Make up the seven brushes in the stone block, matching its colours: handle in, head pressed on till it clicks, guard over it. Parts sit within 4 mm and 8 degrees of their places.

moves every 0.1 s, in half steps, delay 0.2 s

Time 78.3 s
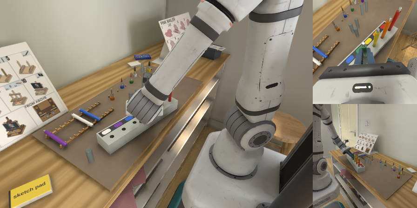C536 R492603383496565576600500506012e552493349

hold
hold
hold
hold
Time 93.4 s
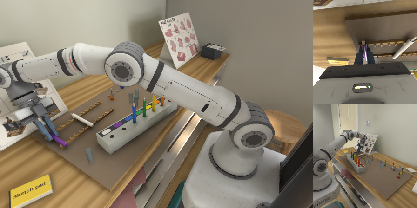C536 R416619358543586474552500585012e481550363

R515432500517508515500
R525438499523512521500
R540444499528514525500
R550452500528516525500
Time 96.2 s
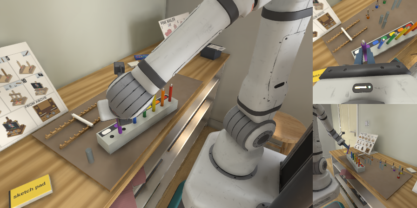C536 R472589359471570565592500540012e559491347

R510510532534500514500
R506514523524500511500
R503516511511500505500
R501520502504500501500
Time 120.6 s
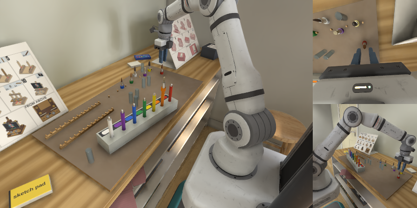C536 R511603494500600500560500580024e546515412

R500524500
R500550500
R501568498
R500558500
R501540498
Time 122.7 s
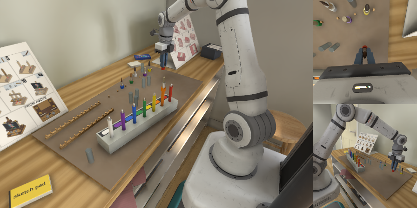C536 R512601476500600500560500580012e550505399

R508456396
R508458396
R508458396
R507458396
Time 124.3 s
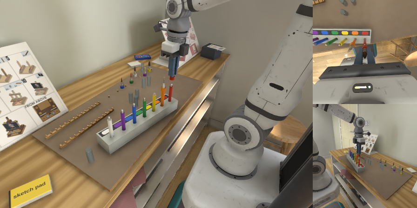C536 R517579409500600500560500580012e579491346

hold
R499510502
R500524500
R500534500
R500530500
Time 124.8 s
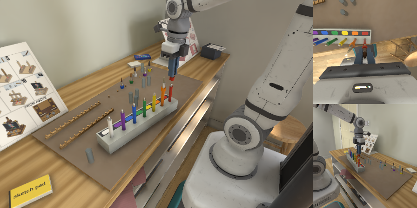C536 R517581409500600500560500580012e579491346

R500522500
R500514500
R500512500
R500512500
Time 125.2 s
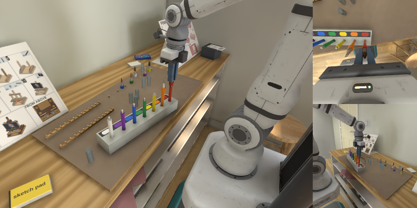C536 R517586409500600500560500580012e577491348

R500510500
R500506500
hold
hold
R500504500
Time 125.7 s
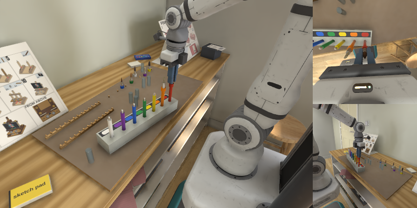C536 R517587409500600500560500580012e577491348

R500502500500500500512
R500500500
hold
hold
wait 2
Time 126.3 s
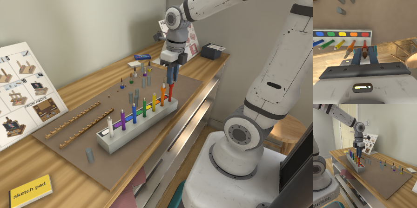C536 R517587409500600500560500580024e577491348

R500498500
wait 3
R500470500
R499440502
R499416504500494500500
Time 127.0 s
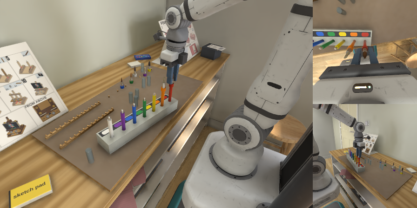C536 R517586409500600500560500580024e578491347

R497416512500488500500
R490440537500486500500
R482474564500484500500
R475510589498482499500
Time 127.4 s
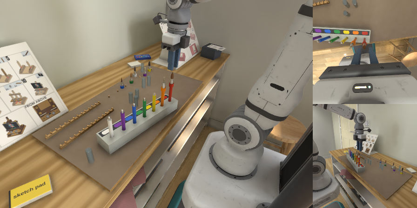C536 R516570412499600500555500583024e579491346

R472528598500480500500
R473536603500480500500
R473538604502480499500
R473538604502480501500
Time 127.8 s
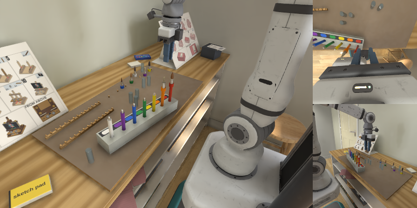C536 R511574430500600499544501590024e567491359

R471536604502480501500
R471536604502480501500
R471536604502480501500
R473536603502480501500
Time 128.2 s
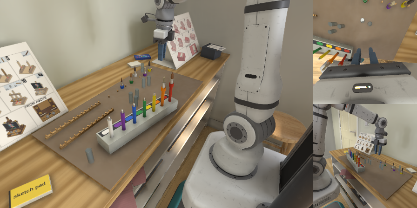C536 R506581451500600499531500595024e556495377

R473536603502480501500
R471536604500480500500
R471536604500480500500
R473536603502478501500
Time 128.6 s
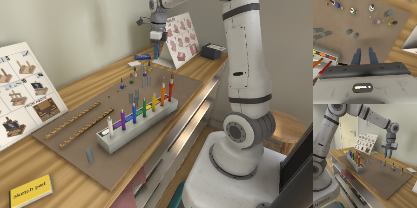C536 R500588472500600499517501599024e546504395

R473536603502478501500
R474538599502480501500
R474542590502482501500
R483542562502486501500
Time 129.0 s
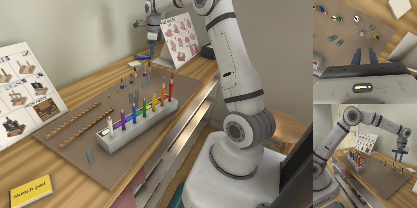C536 R495596492500600499503501600024e539517412

R491538533502490501500
R497524512
hold
hold
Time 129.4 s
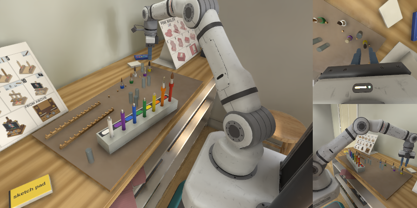C536 R492603501500600500495500600024e536526420

hold
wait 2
R500526500
R500552500
R501568498
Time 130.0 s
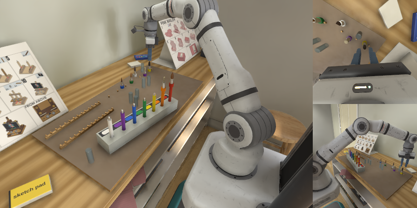C536 R492603501500600500495500600024e536526420

R500558500
R502540499
R500522500500500500485
R500508500
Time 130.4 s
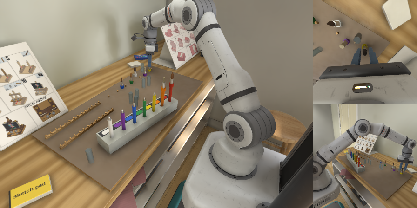C536 R492615501500600500495500600024e534529422

hold
hold
hold
hold
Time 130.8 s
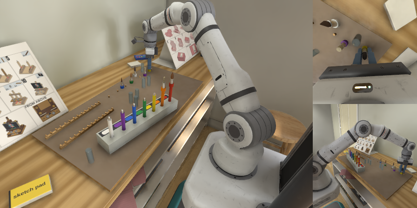C536 R492617501500600500495500600013e534529422

R500500500500500500496
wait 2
R502472494
R502444486
R503422459
R504426433
R507436410
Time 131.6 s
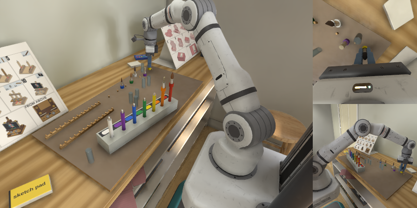C536 R493611499500600501495499600012e536524418

R508448398
R509460394
R508464392
R508468392
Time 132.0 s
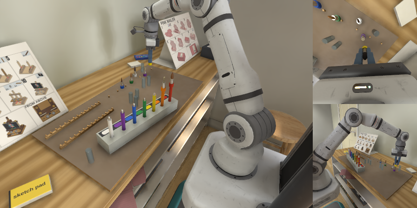C536 R494599481500600501495499600012e541510403

R508470390
R508472390
R508472390
R508472390
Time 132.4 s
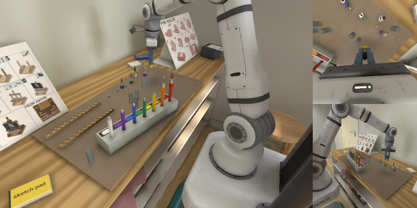C536 R495592459500600501495499600012e547499386

R508470390
R508470390
R506470391
R508472390
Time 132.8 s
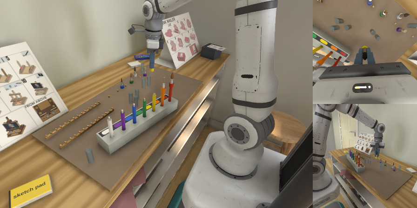C536 R497587437500600501495499600012e556493370

R508472390
R508472390
R506472391
R506478391
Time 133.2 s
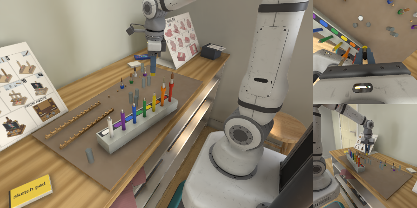C536 R498581415500600501495499600012e567491357

R506486398
R505502424
R502514455
R501514482
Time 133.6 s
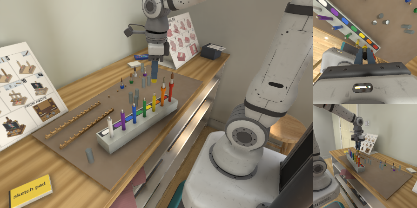C536 R500577394500600501495499600012e578491350

R500506494
hold
hold
hold
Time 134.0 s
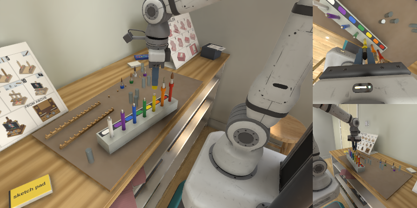C536 R500580391500600500495500600012e578491350

hold
R499516502
R499532502
R500536500
R500526500
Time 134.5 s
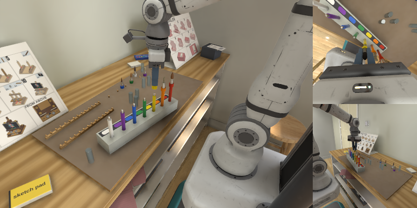C536 R500581391500600500495500600012e577491350

R500518500
R500514500
R500512500
R501510498
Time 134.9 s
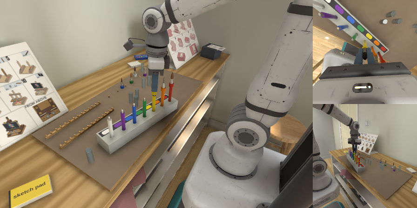C536 R500587391500600500495500600012e576490351

R500508500
hold
hold
R500504500
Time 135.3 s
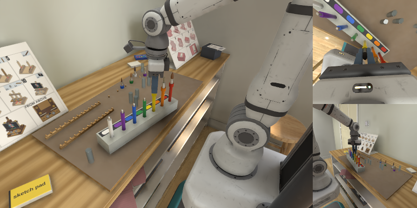C536 R500588391500600500495500600012e575490351

R500502500498500499512
R500500500
hold
hold
hold
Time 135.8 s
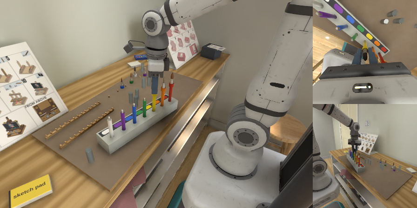C536 R500588391500600500495500600024e575490351

R498498499
hold
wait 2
R500470500
R500440500
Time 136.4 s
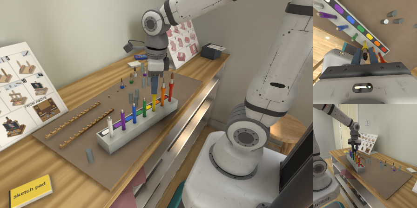C536 R500587391500600500495500600024e575490351

R501414502
R499414512500502500500
R495440538500504500500
R492476566500504500500
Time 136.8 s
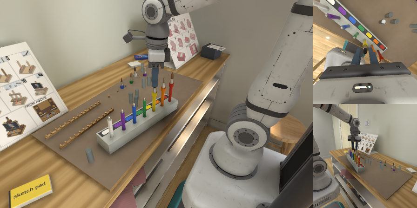C536 R500575391500600500495500600024e579491349

R487510592500504500500
R484528601500506500500
R485536606
R484536608502506501500
